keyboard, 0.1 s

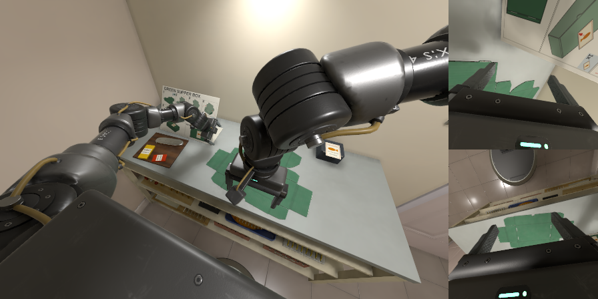R 70 369 179, 0 100 0, -91 0 42, 110. L -51 613 683, 35 83 43, 34 -54 77, 110. Base. Camera 1574, 0 74 67, 100 0 0

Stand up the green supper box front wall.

L> d6 r5 w3 i1 e1 j1
